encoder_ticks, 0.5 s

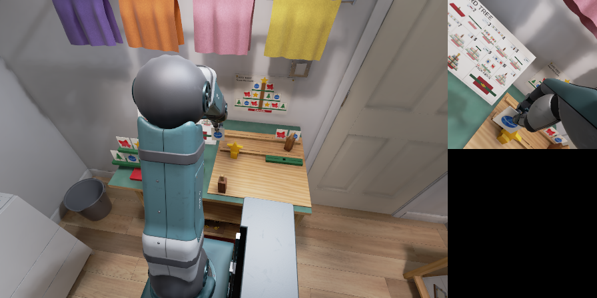R joints 88 17 117 5 0, 90 -544 1074, 0 -7 -100, 3 -100 7, 0, tips 15 41 124, 21 51 125, 5 53 125. Torso joints 699. Base. Head -80 47. Camera -48 94 1650, 12 -67 -73, -98 -17 0
3052,2247,3377,2101,2048,0,15,41,124,21,51,125,5,53,125,699,0,0,2048,1138,2583

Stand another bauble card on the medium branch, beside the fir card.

3054,2247,3377,2101,2047,0,17,55,119,20,42,121,5,48,123,699,127,0,2047,1138,2583
